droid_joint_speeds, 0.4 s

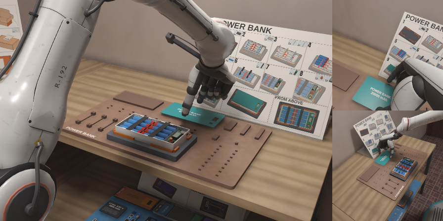R joints 18 25 97 34 34 -45, 734 -102 53, 4 29 -96, 99 -16 0, 52, tips 22 16 177, 21 117 178, 9 62 106, -14 58 93, -30 55 84. Torso joints 386. Camera -298 -366 527, 86 29 -43, 34 -94 4

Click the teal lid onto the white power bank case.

[0.00, 0.01, 0.01, 0.03, -0.02, -0.02, 0.61, 0.000, 0.000, 0.000, 0.000, 0.000, 0.000, 0.000, 0.000, 0.000, 0.000, 0.000, 0.000, 0.000, 0.000, 0.000, 0.000]
